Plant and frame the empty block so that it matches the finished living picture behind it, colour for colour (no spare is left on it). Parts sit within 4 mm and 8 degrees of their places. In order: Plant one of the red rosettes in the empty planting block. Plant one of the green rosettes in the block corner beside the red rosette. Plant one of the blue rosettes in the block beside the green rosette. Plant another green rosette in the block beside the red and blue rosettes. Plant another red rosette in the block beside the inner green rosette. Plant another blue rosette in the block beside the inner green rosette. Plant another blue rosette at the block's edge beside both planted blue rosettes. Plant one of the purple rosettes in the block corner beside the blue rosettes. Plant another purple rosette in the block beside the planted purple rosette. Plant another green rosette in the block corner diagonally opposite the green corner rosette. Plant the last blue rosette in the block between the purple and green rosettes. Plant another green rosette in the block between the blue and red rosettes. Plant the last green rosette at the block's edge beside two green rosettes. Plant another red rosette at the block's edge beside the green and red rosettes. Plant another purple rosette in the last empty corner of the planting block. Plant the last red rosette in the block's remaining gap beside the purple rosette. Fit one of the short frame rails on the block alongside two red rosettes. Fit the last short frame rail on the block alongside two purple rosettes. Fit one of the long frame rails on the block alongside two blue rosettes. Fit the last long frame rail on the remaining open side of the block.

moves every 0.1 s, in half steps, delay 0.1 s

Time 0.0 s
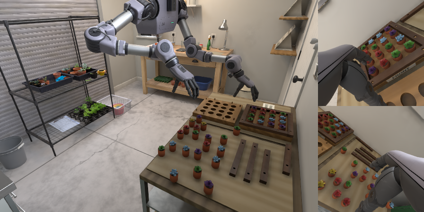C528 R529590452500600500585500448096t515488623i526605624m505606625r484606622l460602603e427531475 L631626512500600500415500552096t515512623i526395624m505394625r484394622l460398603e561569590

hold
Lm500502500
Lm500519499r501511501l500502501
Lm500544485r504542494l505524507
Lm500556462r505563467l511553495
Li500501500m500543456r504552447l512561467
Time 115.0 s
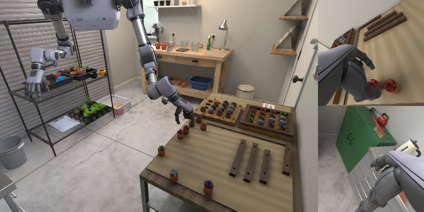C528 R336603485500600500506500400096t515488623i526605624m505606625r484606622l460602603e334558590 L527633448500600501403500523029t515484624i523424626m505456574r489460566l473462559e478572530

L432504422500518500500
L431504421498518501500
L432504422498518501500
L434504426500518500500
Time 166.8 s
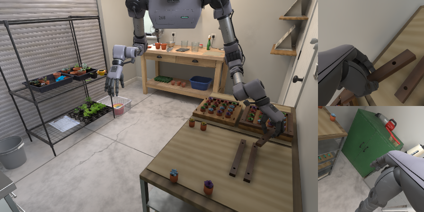C528 R440603497500600500480500402096t515488623i526605624m505606625r484606622l460602603e466558598 L623632430505600494444507583018t515469623i522436625m505436625r488458556l472461551e611568533

L452504569500536503500
L452504569501536501500
L451504568501538501500
L451504568501538501500
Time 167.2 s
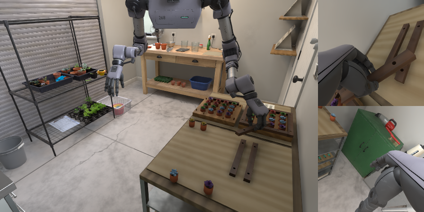C528 R440603497500600500480500402096t515488623i526605624m505606625r484606622l460602603e466558598 L612633445503600494469507595018t515469623i522436625m505436625r488458556l472461551e612564550

L451504568500536500500
L451504568499536501500
L451502568500536503500
L454502568501536501500
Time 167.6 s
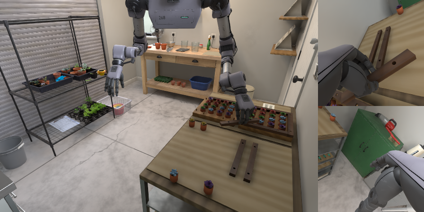C528 R440603497500600500480500402096t515488623i526605624m505606625r484606622l460602603e466558598 L602633460501600493496507600018t515469623i522436625m505436625r488458556l472461551e610559563

L451504571501538501500
L451504568501538501500
L452504567501536501500
L451504568501538501500
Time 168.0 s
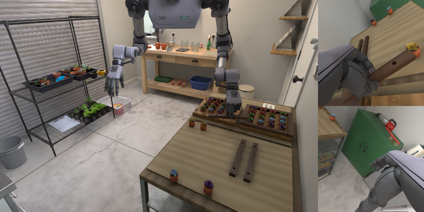C528 R440603497500600500480500402096t515488623i526605624m505606625r484606622l460602603e466558598 L591634476499600493525507597018t515469623i522436625m505436625r488458556l472461551e606553575

L452504567501536501500
L454502565501536501500
L462502553501528501500
L474502537501520501500
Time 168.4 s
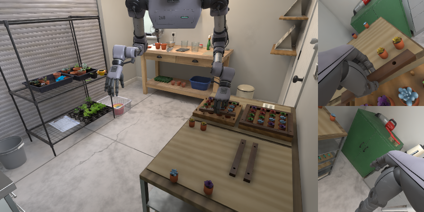C528 R440603497500600500480500402096t515488623i526605624m505606625r484606622l460602603e466558598 L581634489498600494548507588018t515469623i522436625m505436625r488458556l472461551e601548582

L485502519501512501500
hold
L500500500
hold
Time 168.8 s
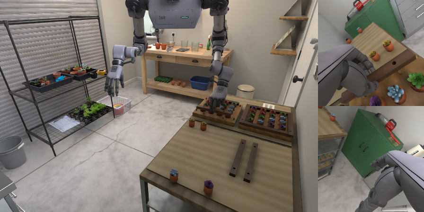C528 R440603497500600500480500402096t515488623i526605624m505606625r484606622l460602603e466558598 L579634491497600494552507585018t515469623i522436625m505436625r488458556l472461551e601547583

L501504501
L504518502500500503500t503476491i499514495r500499499l500499500
L507530502
L506522500
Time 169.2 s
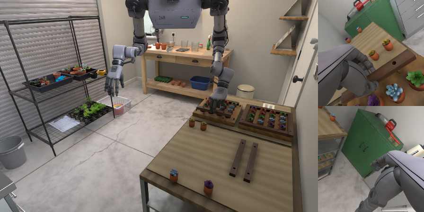C528 R440603497500600500480500402096t515488623i526605624m505606625r484606622l460602603e466558598 L580638492496600494552507585018t515469624i522436625m505436625r488457556l472460551e603548582

hold
hold
hold
L500502500501500501500
L499504501
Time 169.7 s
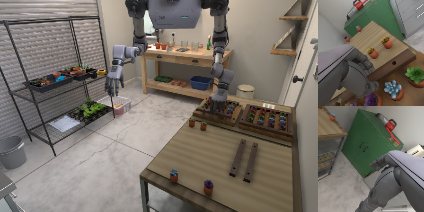C528 R440603497500600500480500402096t515488623i526605624m505606625r484606622l460602603e466558598 L580639492495600495552507585018t515469624i522436625m505436625r488457555l472460551e603549581

L500506500
L500510500
L500510500
L499510501
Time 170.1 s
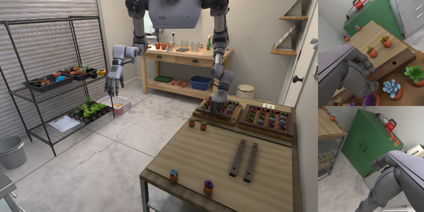C528 R440603497500600500480500402096t515488623i526605624m505606625r484606622l460602603e466558598 L580641492495600495552507585018t515469624i522436625m505436625r488457555l472460551e602549581

L500510500
L500512500
L500510500
hold
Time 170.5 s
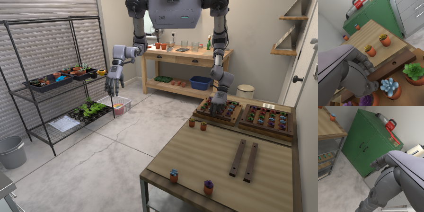C528 R440603497500600500480500402096t515488623i526605624m505606625r484606622l460602603e466558598 L580643492495600495552507585018t515469624i522436625m505436625r488457555l472460551e602550580

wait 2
L500500500t501488497i499507498m500506498
Lt499500500i500501500m500501500
L501502501t500501500i500499500m500499500
hold
Lt500500499i500499500m500499500
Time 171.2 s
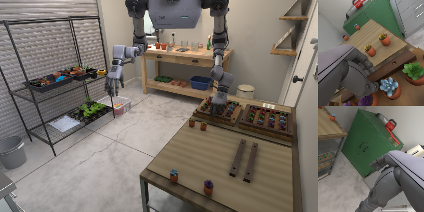C528 R440603497500600500480500402096t515488623i526605624m505606625r484606622l460602603e466558598 L580643492495600495552507585022t515471624i522434625m505434625r488457555l472460551e602550580

L499500501t500501500i500499500m500499500
L499496501i500499500m500499500
L500474500t500501500m500499499
L502452496500498500500t500502500i500499500m500499500
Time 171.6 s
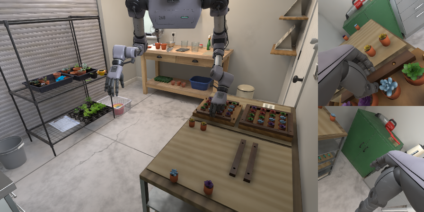C528 R440603497500600500480500402096t515488623i526605624m505606625r484606622l460602603e466558598 L580641492495600495552507585024t514472624i522433625m505433625r488457555l472460551e602549581

L503450476501488499500t500505500i500495500m500495500r500501503l500501502
L504462453500474500500t500505501r500503506l500501504
L504480438500466500500r500502507l500501504
L507494435500464500500t501503500r500502506l500501505
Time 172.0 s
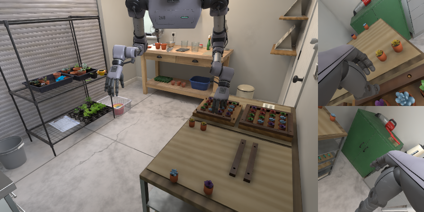C528 R440603497500600500480500402096t515488623i526605624m505606625r484606622l460602603e466558598 L581633483496600495537506593034t514477624i523429625m505428625r489459561l473461554e599551580

L507500435499464499500i500499500r500501505l500501504
L507500435500462497500l500501504
L505500434499462499500r500500502
L505500437499462499500
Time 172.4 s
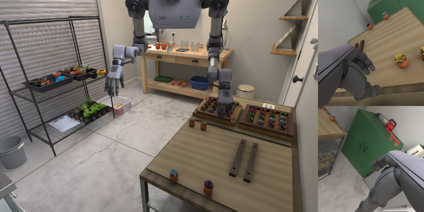C528 R440603497500600500479500402096t515488623i526605624m505606625r484606622l460602603e466558598 L582633469498600494510507599036t515479624i523428625m505428625r489460566l473462559e590560572

L507500435501462499500
L505500434500464500500
L507500432499462499500
L505502434500462497500
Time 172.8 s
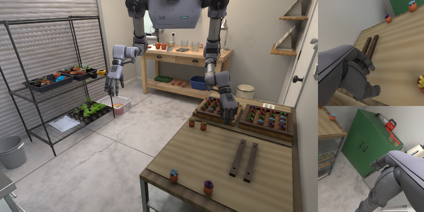C528 R440603497500600500479500402096t515488623i526605624m505606625r484606622l460602603e466558598 L584633454500600494481506598036t515479624i523428625m505428625r489460566l473462559e584567560

L505500434500462497500
L507500435499462499500
L507500435500464500500
L507500435500464500500
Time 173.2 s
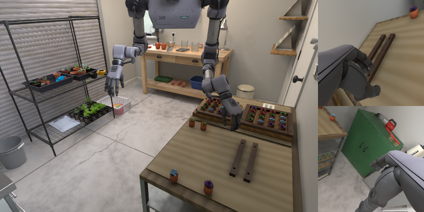C528 R440603497500600500479500402096t515488623i526605624m505606625r484606622l460602603e466558598 L585633440502600494454506589036t515479624i523428625m505428625r489460566l473462559e578573545

L507498435499464499500
L507500435500462497500
L507500432501462499500
L507500435500464500500
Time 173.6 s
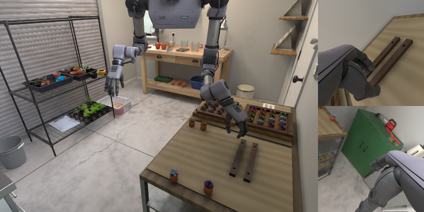C528 R440603496500600500479500402096t515488623i526605624m505606625r484606622l460602603e466558598 L587633425504600495431506572036t515479624i523428625m505428625r489460566l473462559e573575526

L507508435499464499500
L506518441501466499500
L504532459501478499500
L502540482500490500500
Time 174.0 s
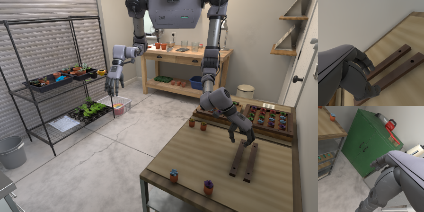C528 R440603496500600500479500402096t515488623i526605624m505606625r484606622l460602603e466558598 L588637413506600497416507554036t515479624i523428625m505428625r489460566l473462559e571574508

L501530499
L500510500
hold
L499500501500500500500
L500504500
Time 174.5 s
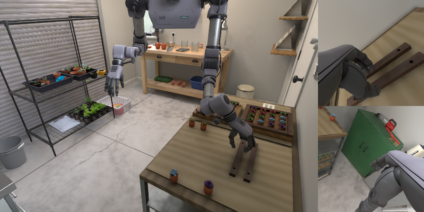C528 R440603497500600500480500402096t515488623i526605624m505606625r484606622l460602603e466558598 L588641413506600497415507553036t515479624i523428625m505428625r489460566l473462559e571573506

L501520499
L501536499t500499500i500502500m500501500
L500542497t500496500i500505500m500505500
L500536497t500492500i499508500m500508500
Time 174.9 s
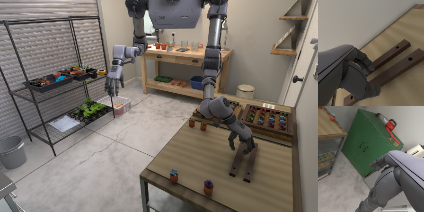C528 R440603497500600500480500402096t515488623i526605624m505606625r484606622l460602603e466558598 L589646412506600497415507553035t515479624i523428625m505429625r489460566l473462559e571573503

L500522500t500490500i499510500m500510500
L500506500t500491500i500505500m500504500
Lt500502500m500500501
Lt501492497i500504498m500504498r500500499l500500499
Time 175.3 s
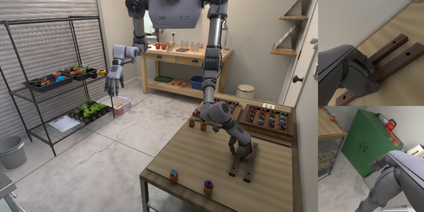C528 R440603497500600500480500402096t515488623i526605624m505606625r484606622l460602603e466558598 L589650412506600497415507553021t515472625i522436626m505436626r489460566l473462559e570572502

L501502501t502482494i499510497m500510496r500500497l500500497
Lt503473490i499513495m500513494
L500496500r500500497
L500472500t502474491i499514496m500513495r500500497l500500498
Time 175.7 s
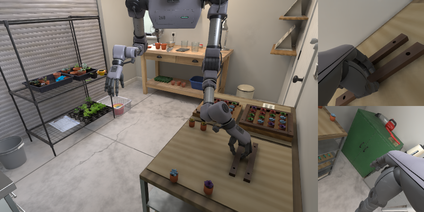C528 R440603497500600500479500402096t515488623i526605624m505606625r484606622l460602603e466558598 L589650412506600497415507553018t515470623i522437625m505437625r489460563l473462557e571572502

L501446501l500500498
L506426516r500500497l500500498
L512420535500498500500i499514495r500499497l500499498
L522448566
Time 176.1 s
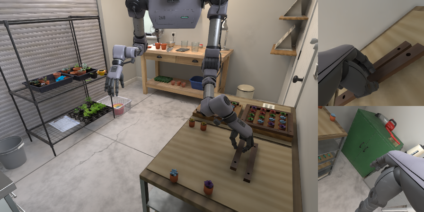C528 R440603496500600500480500402096t515488623i526605624m505606625r484606622l460602603e466558598 L590637414506600496415507553018t515470624i522437625m505437625r489460560l473462554e572574511

L531480592t503474490r500499498l500499498
L538500606
L538502603r500499498l500499498
L536504604
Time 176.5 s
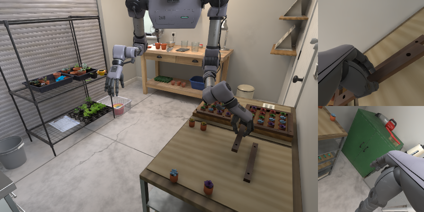C528 R440603497500600500480500402096t515488623i526605624m505606625r484606622l460602603e465558598 L596632434506600496415507552018t515470624i522437625m505437625r488459557l473461552e578575533

L536506604
L537504601
L536502604
L535504603
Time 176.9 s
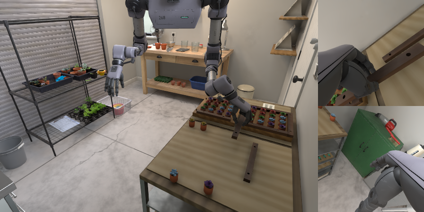C528 R440603497500600500480500402096t515488623i526605624m505606625r484606622l460602603e465558598 L605633457506600496415507552018t515470624i522437625m505437625r488458556l472460551e587569555

L537504601
L539504604
L537504601
L535504603
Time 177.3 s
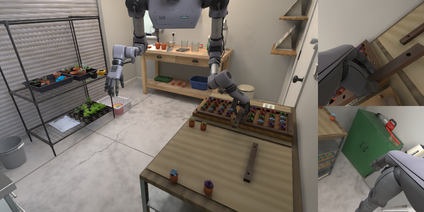C528 R440603497500600500480500402096t515488623i526605624m505606625r484606622l460602603e465558598 L613634480506600496415507552018t515470624i522437625m505437625r488458556l472460551e596558573

L535502600
L528502580
L519502555
L510502529
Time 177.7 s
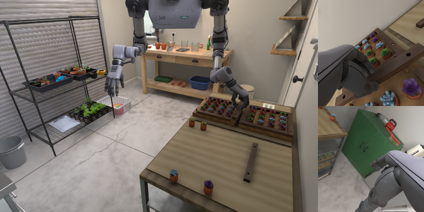C528 R440603497500600500480500402096t515488623i526605624m505606625r484606622l460602603e465558598 L619635499506600496415507552018t515470624i522437625m505437625r488458556l472460551e603546584

hold
Lt504474490r500499500
hold
L499502499
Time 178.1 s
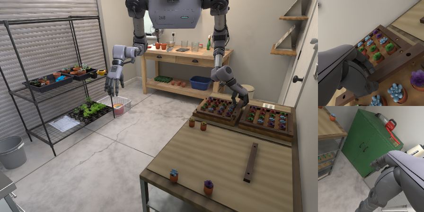C528 R440603497500600500480500402096t515488623i526605624m505606625r484606622l460602603e466558598 L620635502506600497415507552018t515470624i522437625m505437625r488458556l472460551e604545585

L499514496499500499500
L499524496
L497518497
L499506499
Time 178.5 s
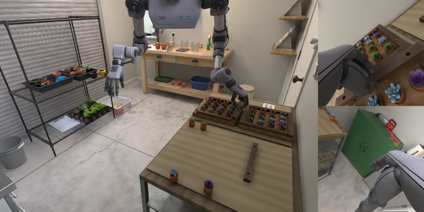C528 R440603497500600500480500402096t515488623i526605624m505606625r484606622l460602603e466558598 L620638501507600496415508552018t515470624i522437625m505437625r488457556l472460551e602547583

hold
hold
L501500501501502501500
L503500503501504501500
hold
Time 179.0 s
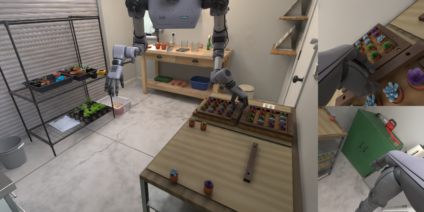C528 R440603497500600500480500402096t515488623i526605624m505606625r484606622l460602603e466558598 L620639501506600496415507553018t515470624i522437625m505437625r488457556l472460551e603547583

hold
hold
hold
L499500501
L499502501
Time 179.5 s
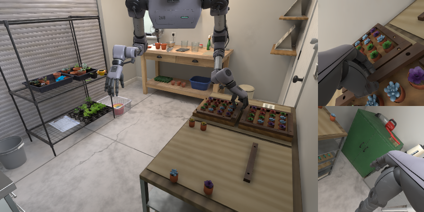C528 R440603497500600500480500402096t515488623i526605624m505606625r484606622l460602603e466558598 L620639501506600496416507553018t515470624i522437625m505437625r488457556l472460551e603546583

L500504503
L500504500
L500504500
L499506501
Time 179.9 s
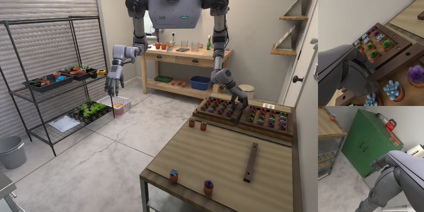C528 R440603497500600500480500402096t515488623i526605624m505606625r484606622l460602603e466558598 L620639501506600496416507553018t515470624i522437625m505437625r488457556l472460551e603547583

L499506501
L499508501
L500510500
L500510500
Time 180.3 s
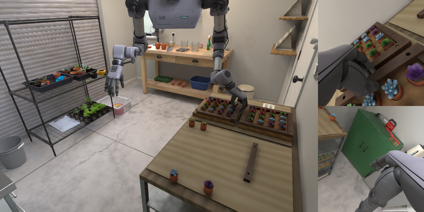C528 R440603497500600500480500402096t515488623i526605624m505606625r484606622l460602603e466558598 L620641502506600496416507553018t515470624i522437625m505437625r488457556l472460551e602548583

L500510500
L500508500
hold
hold
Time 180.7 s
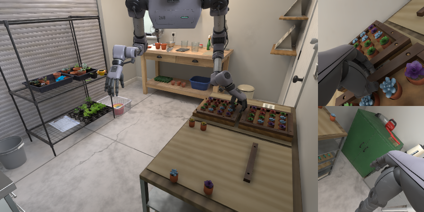C528 R440603497500600500480500402096t515488623i526605624m505606625r484606622l460602603e466558598 L620643502506600496416507553018t515470624i522437625m505437625r488457556l472460551e602548582

L500500500
Lm500511495
Lt502486496i499507498m500506498
L500502500t500501500i500501500m500501500
Li500499500m500499500
hold
L499502501t500500499i500499500m500499500
Lt500501500i500499500m500499500
Lt500503500i500497500m500497500
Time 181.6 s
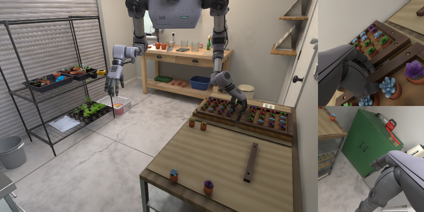C528 R440603497500600500480500402096t515488623i526605624m505606625r484606622l460602603e466558598 L619643502506600496416507553023t515473623i522435626m505435626r488457556l472460551e601549582

L500486500t500504500i500496499m500496499
L500460500t500506500i501493499m500491499r500502504l500501504
L496448477t500504501i501495500m500494500r500501505
L488458438r500501505l500501505
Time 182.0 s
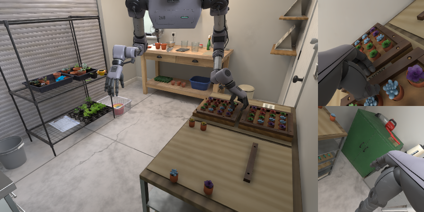C528 R440603497500600500480500402096t515488623i526605624m505606625r484606622l460602603e466558598 L619636500506600496416507553035t515478624i523429625m505428625r488459559l473461554e602546584

L480472405r500501506l500501504
L478488394l500501504
L478498391m500501500r500501504
L478500391
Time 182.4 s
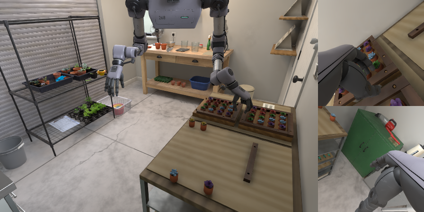C528 R440603497500600500479500402096t515488623i526605624m505606625r484606622l460602603e466558598 L615633478506600496416507553037t515479625i523428625m505427625r489460565l473462559e598559570

L478500391
L478498391
L478498388
L478498391
